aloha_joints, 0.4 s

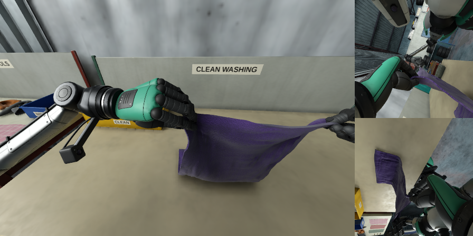R joints 105 89 -62 115 138 -102 154, 362 -252 1137, 19 92 -35, -35 -27 -90, 0, tips 14 41 124, 23 50 126, 3 50 126, -13 47 122, -28 49 110. L joints 54 58 -30 131 139 -45 -81, 357 7 1125, 27 -82 -51, 50 57 -65, 0, tips 14 -36 125, 19 -53 126, 4 -50 126, -13 -47 122, -28 -49 110. Torso joints 202. Base. Head 6 24. Camera 171 9 1268, 82 9 -56, 10 -100 -2
[0.951, 1.006, -0.532, 2.284, 2.431, -0.788, -1.412, 0.00, 0.014, -0.036, 0.125, 0.019, -0.053, 0.126, 0.004, -0.050, 0.126, -0.013, -0.047, 0.122, -0.028, -0.049, 0.110, 1.840, 1.551, -1.080, 1.999, 2.404, -1.782, 2.690, 0.00, 0.014, 0.041, 0.124, 0.023, 0.050, 0.126, 0.003, 0.050, 0.126, -0.013, 0.047, 0.122, -0.028, 0.049, 0.110, 0.202, 0.000, 0.000, 0.000, 0.098, 0.421]

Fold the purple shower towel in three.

[0.951, 1.006, -0.532, 2.284, 2.431, -0.788, -1.412, 0.00, 0.017, -0.060, 0.115, 0.019, -0.038, 0.120, 0.004, -0.043, 0.122, -0.012, -0.047, 0.122, -0.028, -0.049, 0.110, 1.840, 1.551, -1.080, 1.999, 2.404, -1.782, 2.689, 0.00, 0.017, 0.062, 0.116, 0.020, 0.037, 0.120, 0.004, 0.045, 0.123, -0.013, 0.047, 0.122, -0.027, 0.050, 0.110, 0.202, 0.000, 0.000, 0.000, 0.098, 0.422]
